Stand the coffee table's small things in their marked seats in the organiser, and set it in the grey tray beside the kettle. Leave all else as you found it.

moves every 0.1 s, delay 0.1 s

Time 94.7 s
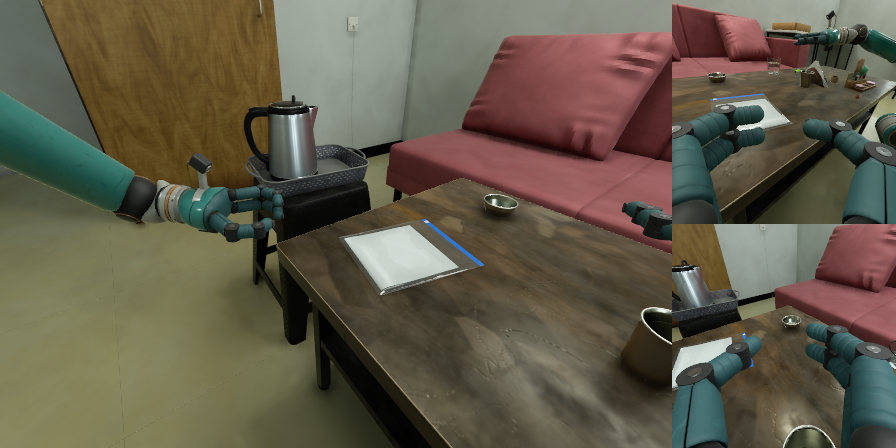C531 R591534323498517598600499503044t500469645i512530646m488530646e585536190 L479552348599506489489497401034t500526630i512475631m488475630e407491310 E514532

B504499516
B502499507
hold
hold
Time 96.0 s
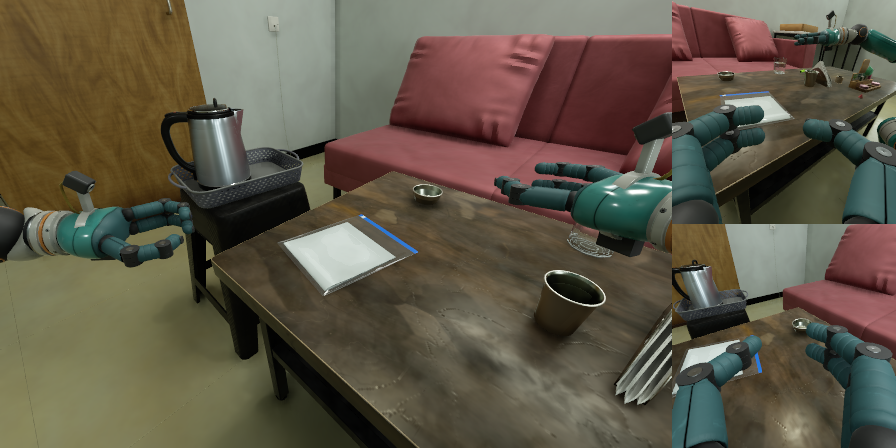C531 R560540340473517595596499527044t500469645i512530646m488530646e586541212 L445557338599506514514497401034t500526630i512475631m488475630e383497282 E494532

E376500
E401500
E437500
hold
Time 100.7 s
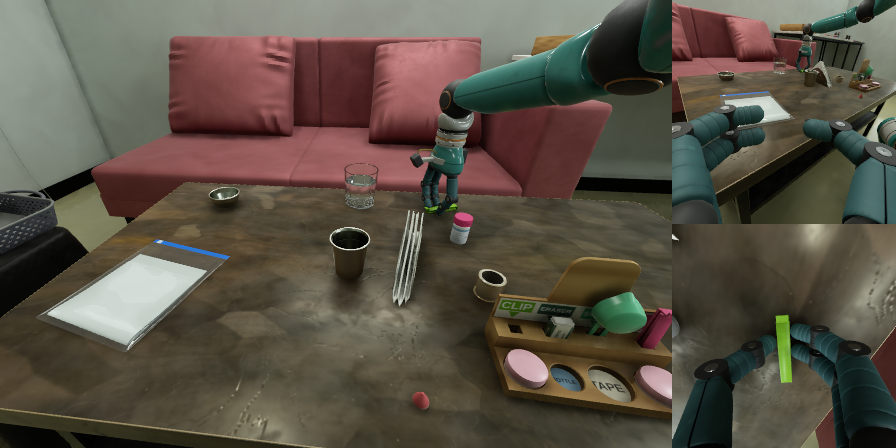C531 R558581399500600500473500596013t500484645i512514647m488514647e575499330 L391555279571505570571497429034t500526630i512475631m488475630e375494197 E461532

Rt500501500i500495500m500495500
Rt500503499i500498499m500498499
Rt500506497i500496498m500497498
Rt500510496i500495497m500495497
Ri500494497
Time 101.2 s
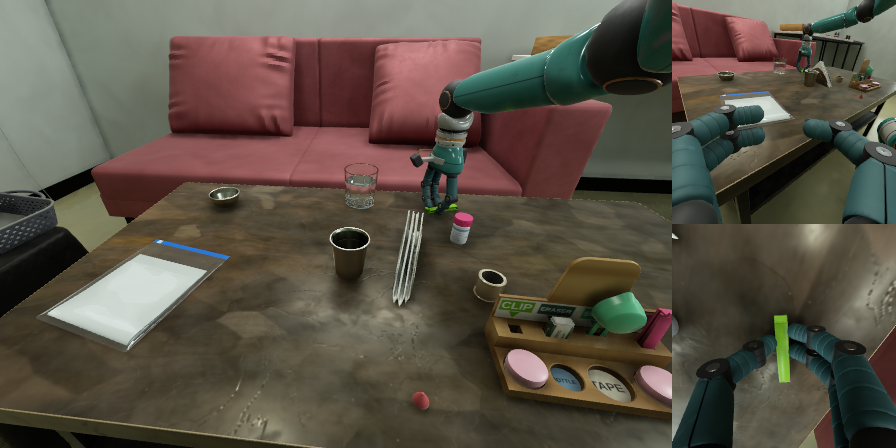C531 R558581399500600500472500596010t500485646i512512647m488512647e575499330 L391555279571505570571497429034t500526630i512475631m488475630e375494197 E461532

R500502499m500494498
R500496499
R500489500
R500484501
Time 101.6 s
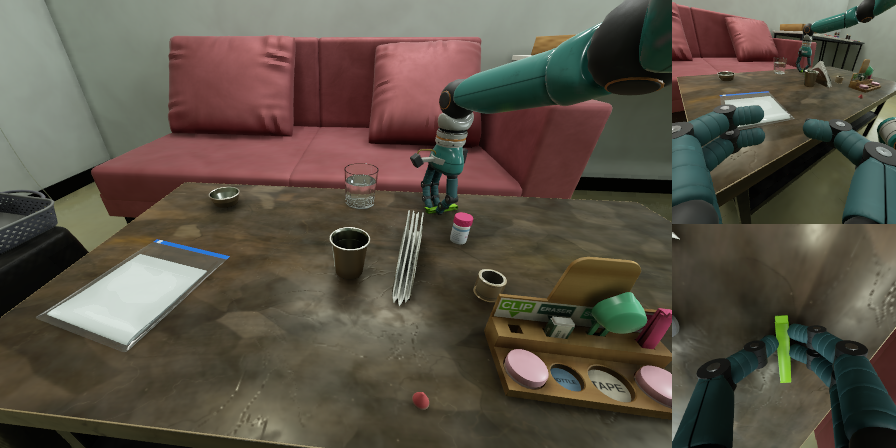C531 R558581399500600500472500596009t500486645i512512646m488512646e576499330 L391555279571506570571497429034t500526630i512475631m488475630e375494197 E461532

R500486500
R500493499
hold
R500499501
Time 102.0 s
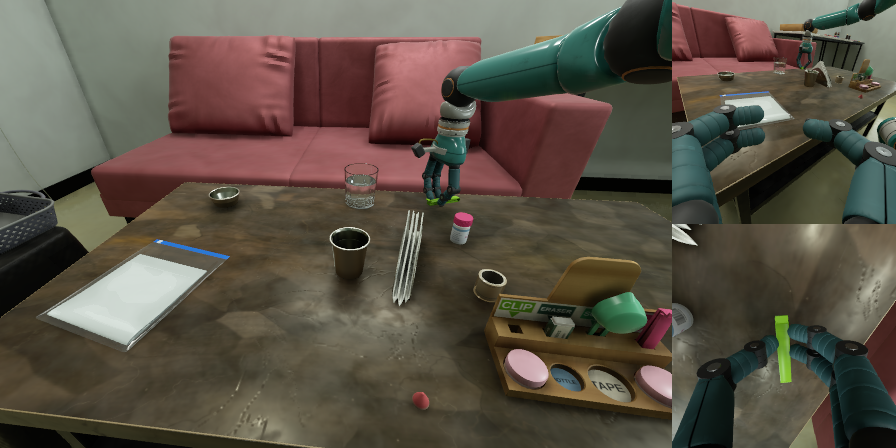C531 R558576399500600500472500596009t500486645i512512646m488512646e578496330 L391555279571506570571497429034t500526630i512475631m488475630e375494197 E461532

hold
R501499500
R504494500
R509488500
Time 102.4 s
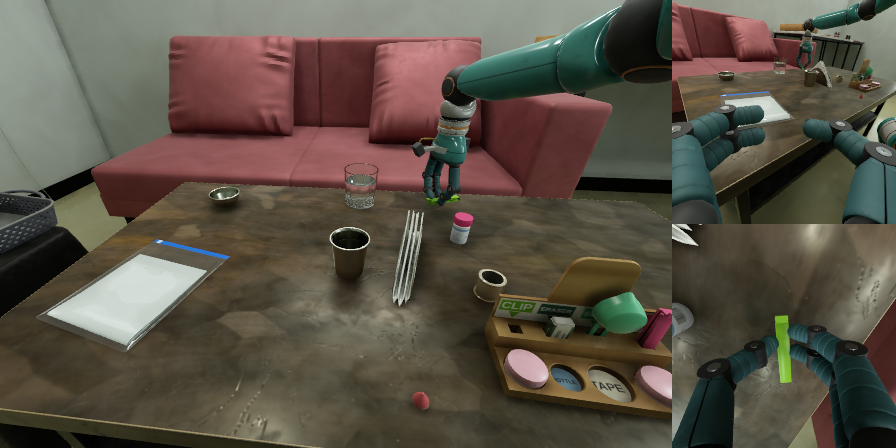C531 R558575399500600500472500596009t500486645i512512646m488512646e578496330 L391555279571506570571497429034t500526630i512475631m488475630e375494197 E461532

R516486499
R521488498
R518490499
R513492499
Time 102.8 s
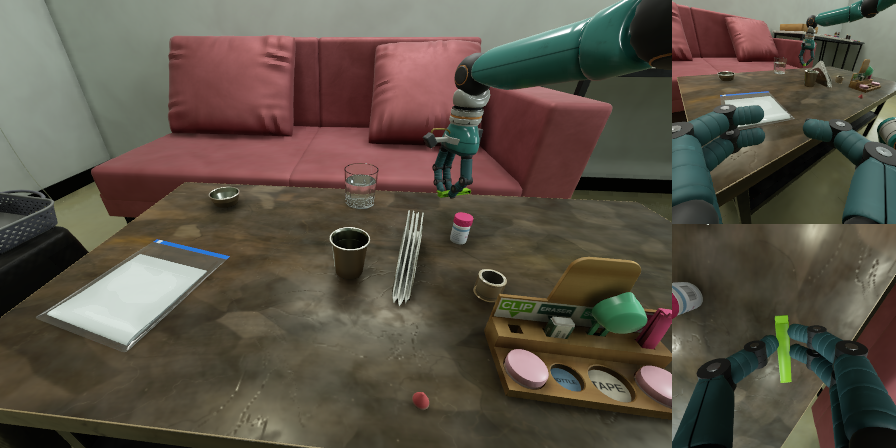C531 R564570398500600500473500596009t500486645i512512646m488512646e583493329 L391555279571505570571497429034t500526630i512475631m488475630e375494197 E461532

R506496499
R502499500
hold
hold
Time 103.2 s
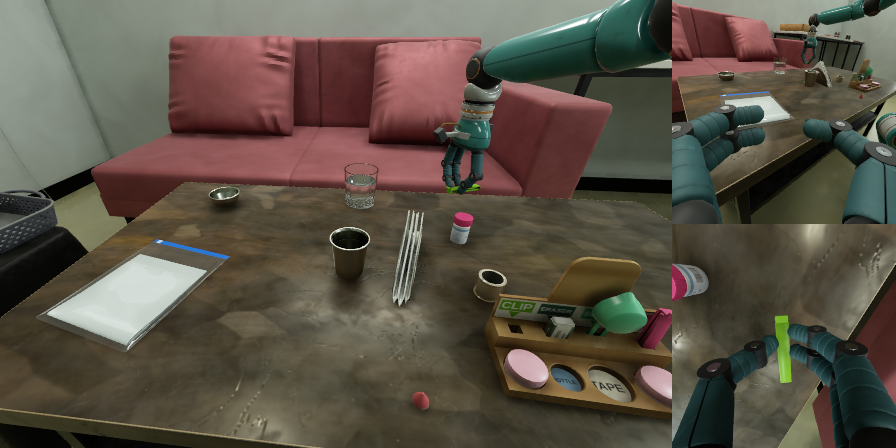C531 R568568398500600500472500596009t500486645i512512646m488512646e585491328 L391555279571506570571497429034t500526630i512475631m488475630e375494197 E461532

hold
B500502496
B502506490
B503511482
B505515475
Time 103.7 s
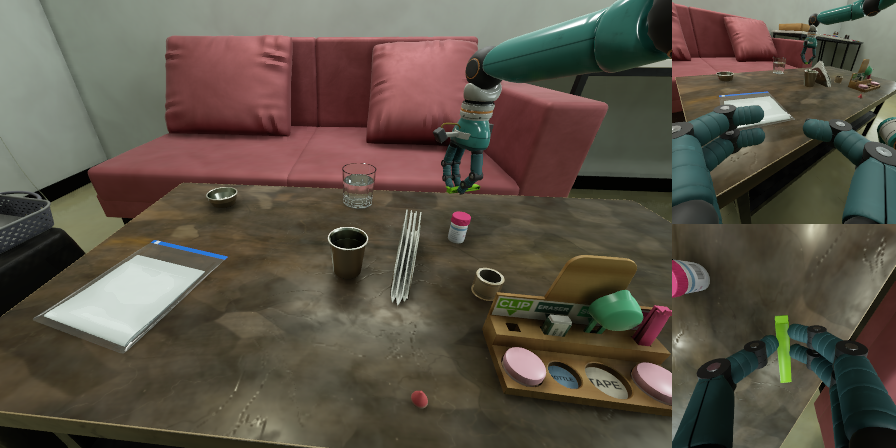C531 R568568398500600500473500596009t500486645i512512646m488512646e585491327 L391555279571506570570497429034t500526630i512475631m488475630e374494198 E461532

B506519468
B507523462
B508526456
B509529451
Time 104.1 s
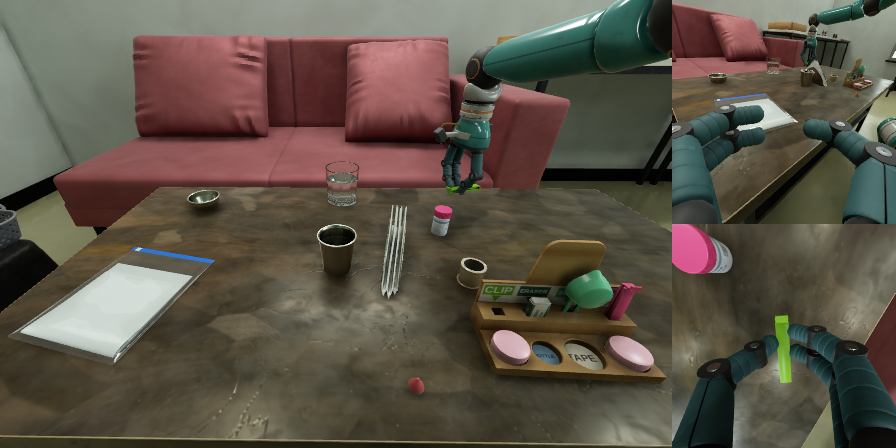C532 R572572399500600500474500597009t500486645i512512646m488512646e589495329 L394559282572506570570497428034t500526630i512475631m488475630e377498201 E461532

R500500500 B510532447
Rt500507497m500493497 B511533444
B512535440
B513537438
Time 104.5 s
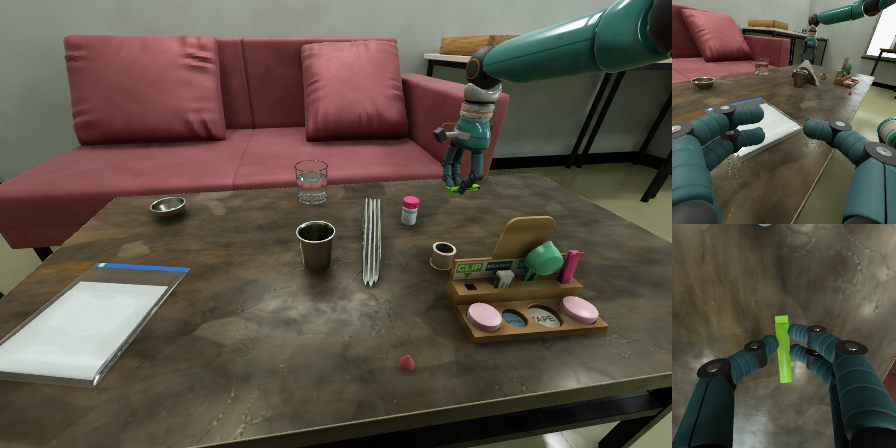C532 R570569402500600500474500596009t500486645i512512646m488512646e586492332 L392555285572505570570497428034t500526630i512475631m488475630e374495203 E461532

B513537437
B513537437
B512536437
B512535440
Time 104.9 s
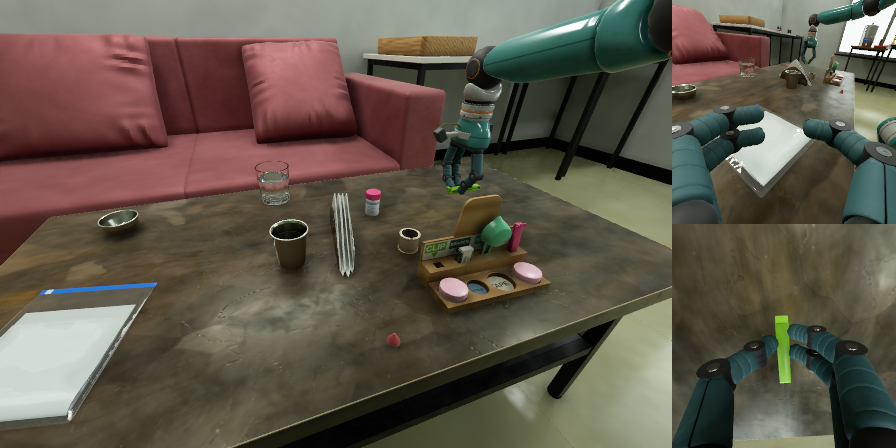C532 R576569400500600500474500597009t500486645i512512646m488511646e592492329 L397555284572505569569497428034t500526630i512475631m488475630e379495202 E461532

B511534442
B510532446
B510530450
B509527455
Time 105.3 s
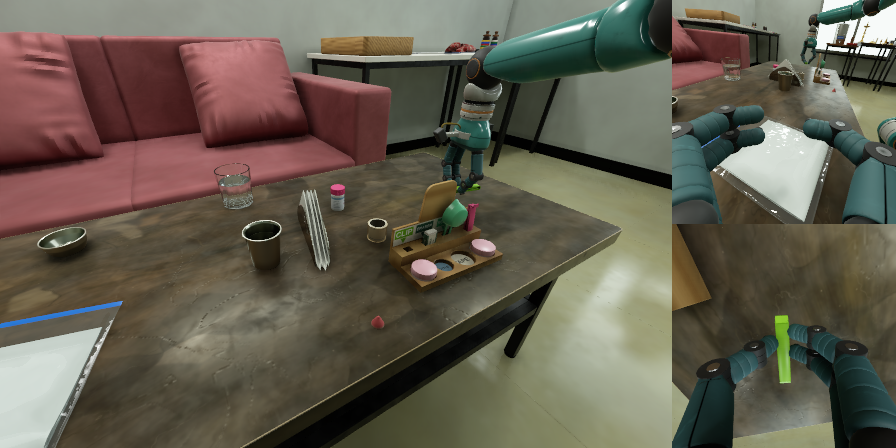C531 R568570404500600500474500597009t500486645i512512646m488511646e584493334 L389557287572505569570497428034t500526630i512475631m488475630e372496206 E461532

B507523460
B506520466
B505516472
B504512480
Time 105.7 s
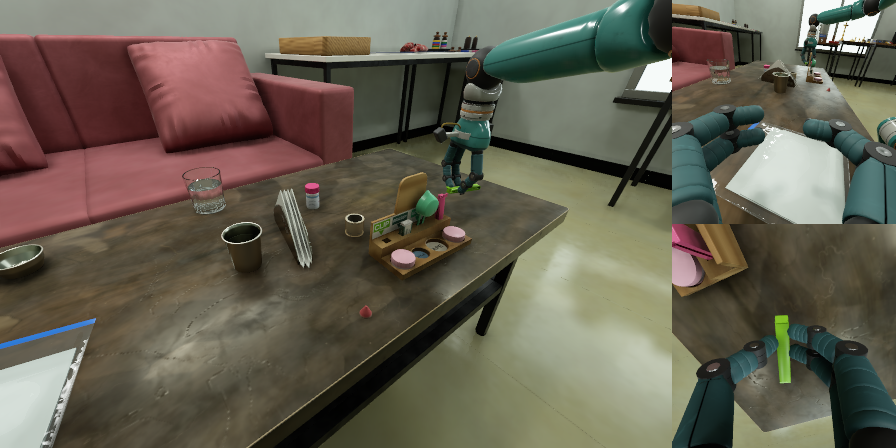C531 R568566401500600500474500596009t500486645i512512646m488511646e585489330 L390553283572505570570497428034t500526630i512475631m488475630e373492202 E461532

B502508487
hold
hold
hold
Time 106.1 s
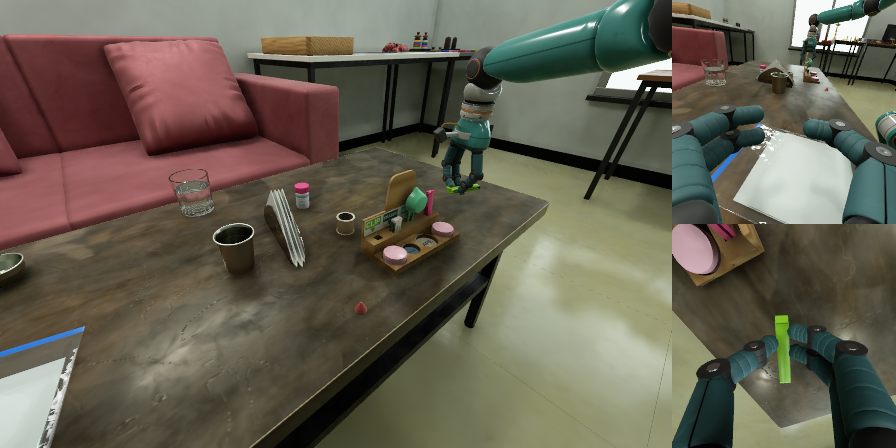C531 R570567402500600500473500596009t500486645i512512646m488511646e587490332 L393554283571505570571497429034t500526630i512475631m488475630e377493201 E461532

hold
hold
R499489497502502502500
R498478493505505504500
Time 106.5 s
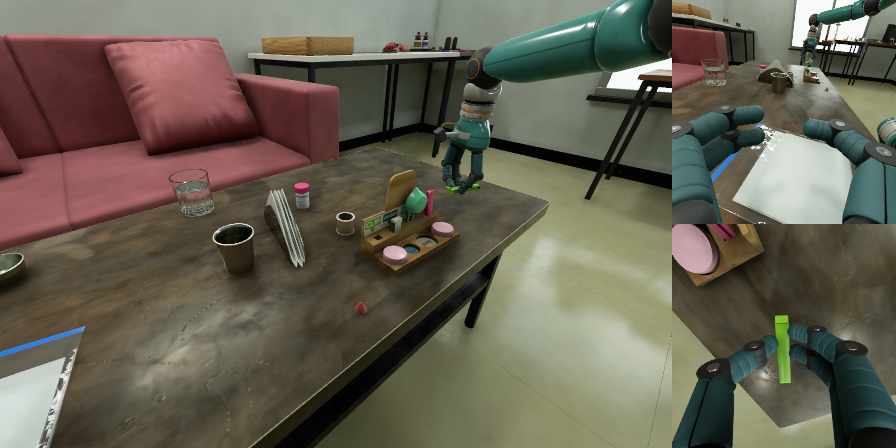C531 R569567402500600500473500596009t500486645i512512646m488511646e587490332 L393554283571505570571497429034t500526630i512475631m488475630e376493201 E461532

R496471487508508506500
R493470481509510508500e539486471
R490470477511511510500e538501463
R489473473513514513500e538511453
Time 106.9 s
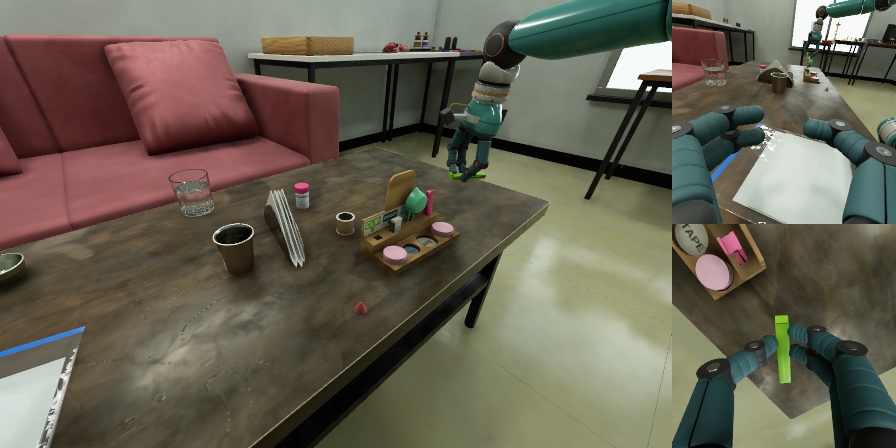C531 R567556397492599511484488598009t500486645i512512646m488511646e601483324 L392554283571505570571497429034t500526630i512475631m488475630e376493201 E461532

R489474469514516516500e535515448
R485477466515518520500e529523441
R479481463517520524500e520537432
R474487462517520528500
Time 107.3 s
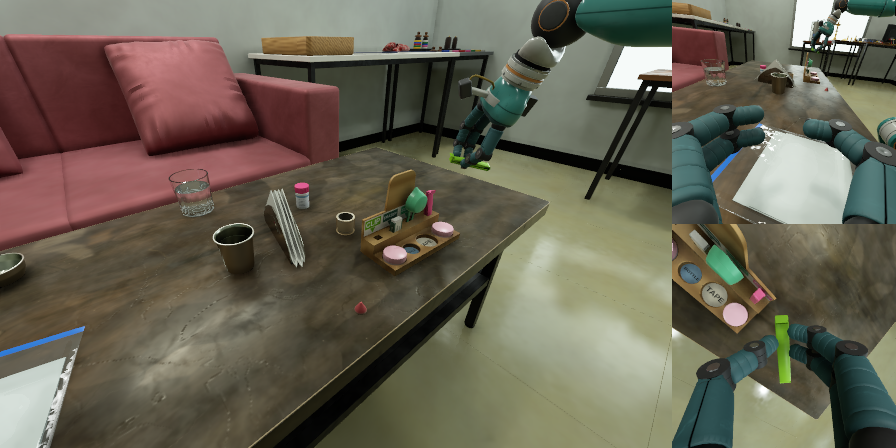C531 R561544385475590535512467593009t500486645i512512646m488511646e616490301 L392554283571505570571497429034t500526630i512475631m488475630e376493201 E461532

R470494464516519531500
R465501468515517533500e475557426
R460508472515515535500e460556427
R459514476513512535500
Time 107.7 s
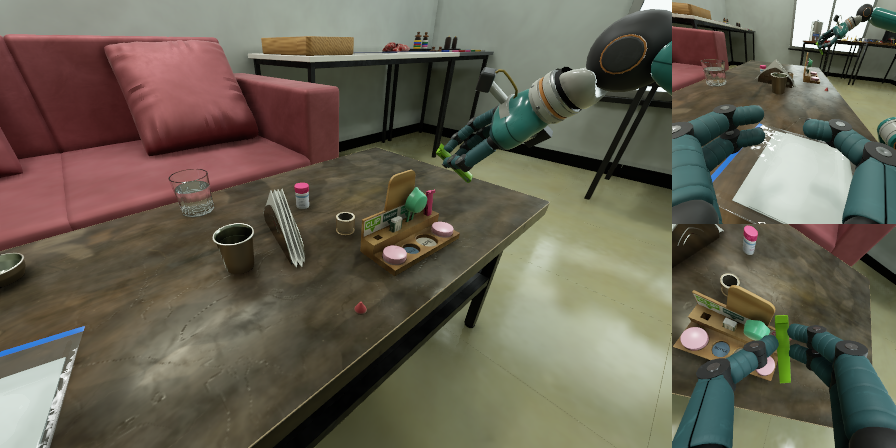C531 R548540370455562565554461574009t500486645i512512646m488511646e613512269 L392554283571506570571497429034t500526630i512475631m488475630e376493201 E461532

R457521480512509535500
R459526485511507533500
R466529491509505529500
R476529494507503522500e516494531
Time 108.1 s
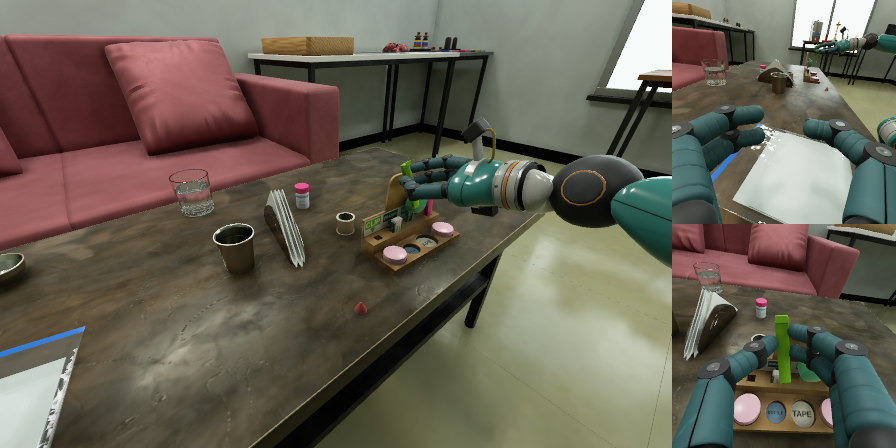C531 R530547362444521580579484559009t500486645i512512646m488511646e596527249 L393554283571506570571497429034t500526630i512475631m488475630e376493201 E461532

R486526496505501515500e511497531
R492516497504500509500e503500521
R496507499
hold
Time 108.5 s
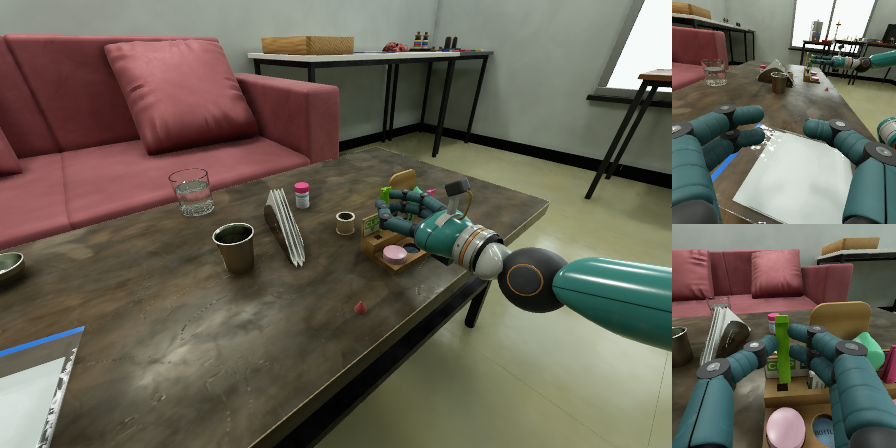C531 R522557360444501583583500556009t500486645i512512646m488511646e600526260 L392554283571506570571497429034t500526630i512475631m488475630e376493201 E461532

hold
hold
hold
R499502501499500497500
R496503501499500493500
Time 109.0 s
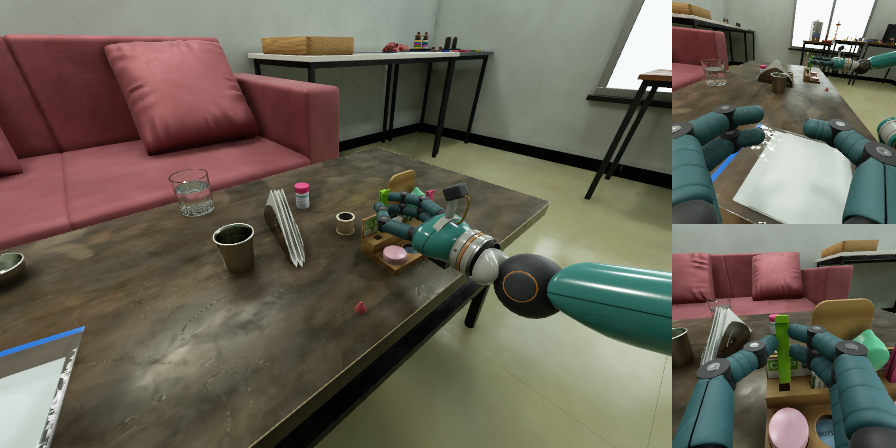C531 R522557360444500583583500556009t500486645i512512646m488511646e600526261 L393554283571506570571497429034t500526630i512475631m488475630e376493201 E461532

R494504501499499492500
R495504502499499492500
R496504502500500494500
R497503501500500496500
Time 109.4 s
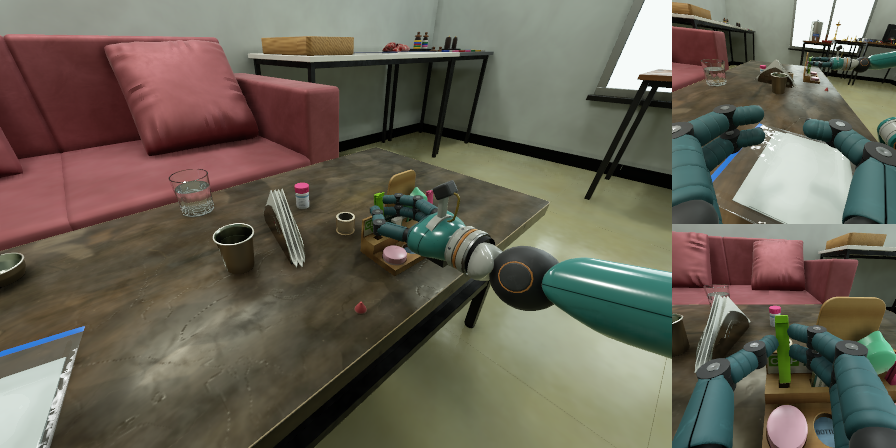C531 R520559360443508582582492557009t500486645i512512646m488511646e596528258 L393554283571506570571497429034t500526630i512475631m488475630e376493201 E461532

R499504500
R499503500
R499503500
R499503500
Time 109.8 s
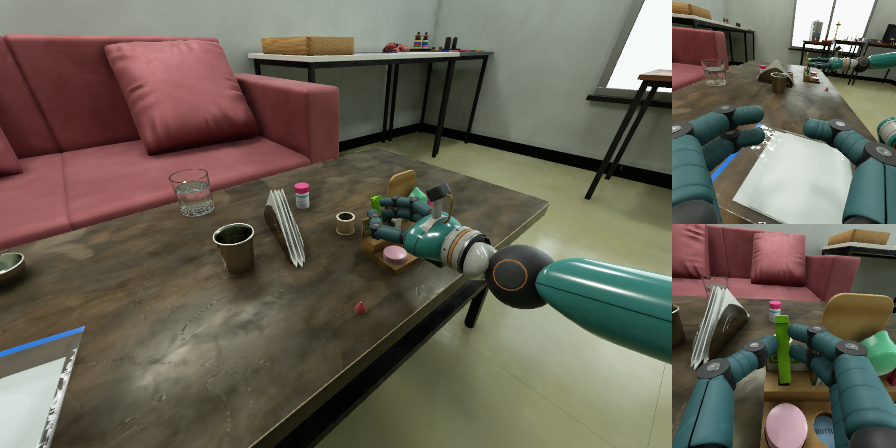C531 R519560361444510582581489557009t500486645i512512646m488511646e595530257 L393554283571506570571497429034t500526630i512475631m488475630e376493201 E461532

R500503500500500502500
R502502500501500505500
R504502500501501506500
R504504499501501507500
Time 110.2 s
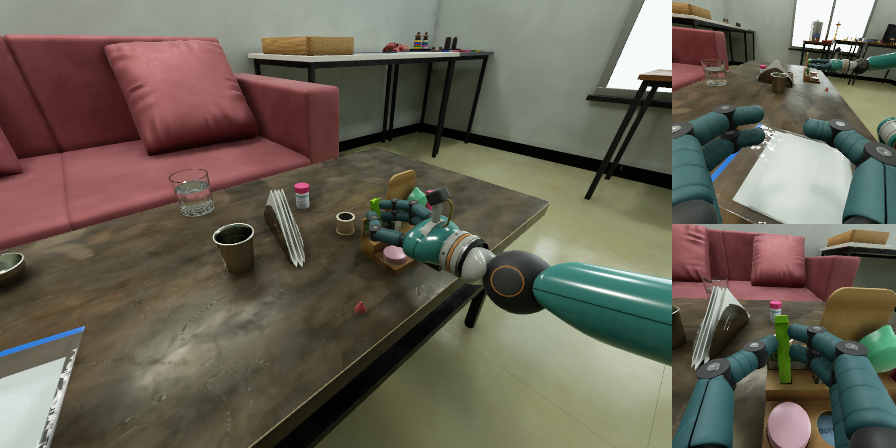C531 R519561361443507582582492557009t500486645i512512646m488511646e596529259 L393554283571506570571497429034t500526630i512475631m488475630e376493201 E461532

R503503499501500507500
R503503500501500506500
R502502500
R501500500500500501500
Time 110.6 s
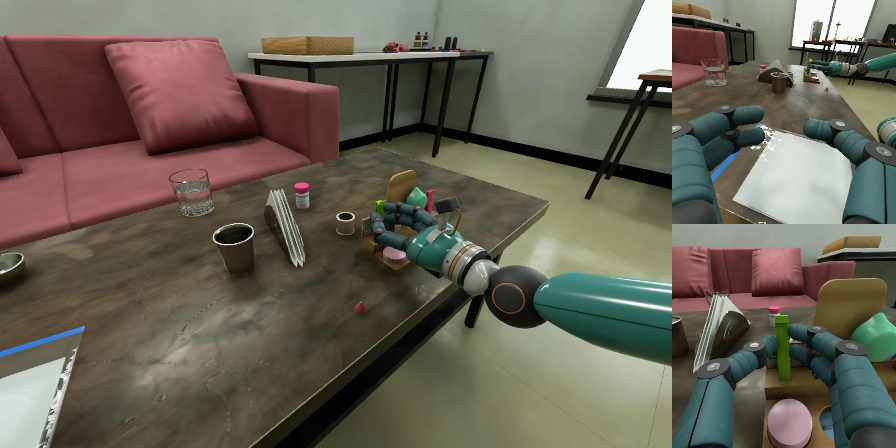C531 R521563360444500583583499556009t500486645i512512646m488511646e598527263 L393554283571506570571497429034t500526630i512475631m488475630e376493201 E461532

hold
hold
R500505500
R500511500
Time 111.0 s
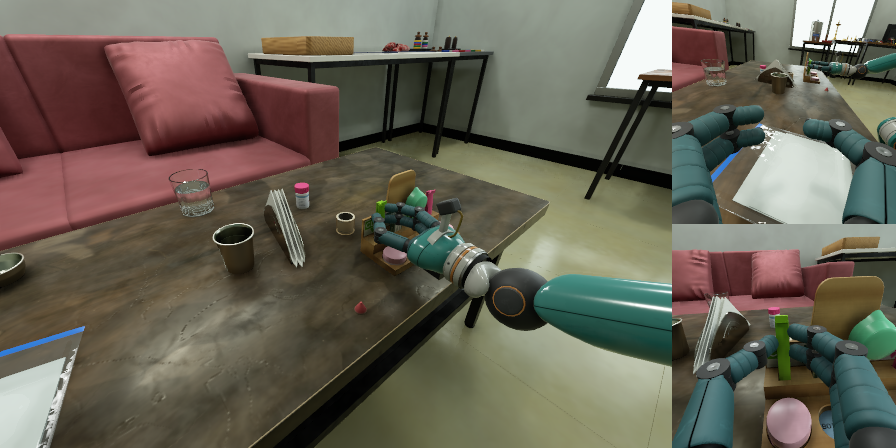C531 R521563360444500583583500556009t500486645i512512646m488511646e599527264 L393554283571506570571497429034t500526630i512475631m488475630e376493201 E461532

R500512500
R500510500
R500506500
hold
